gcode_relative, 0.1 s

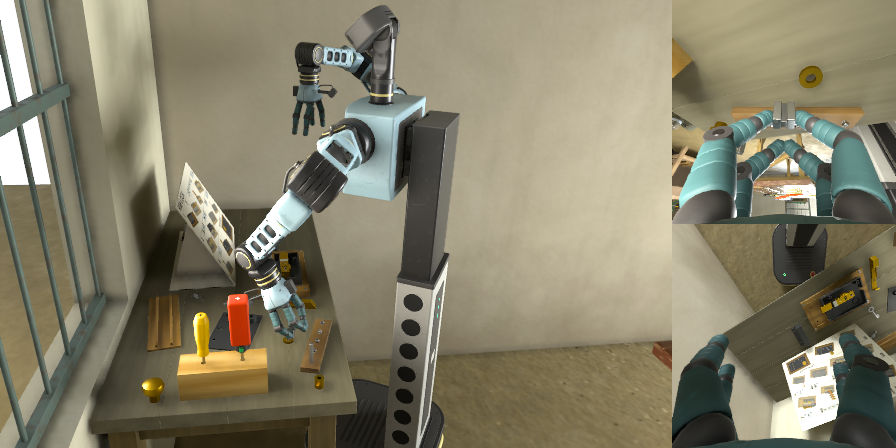R 324 -127 423, 0 0 -100, 0 100 0, 112, tips 19 -66 131, 19 66 131, -19 66 131, -19 -66 131. L 105 412 65, -45 -10 -89, 23 -97 -1, 17, tips 19 17 130, 19 -17 131, -19 -5 130, -19 6 130. Base. Camera -387 1404 830, 34 -85 -40, -92 -38 2

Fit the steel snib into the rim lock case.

T1 G91 G1 X0.3 Y0.0 Z-0.1
T2 G91 G1 X11.1 Y-19.7 Z3.1 A0.3 B-0.9 C1.5 S2.6
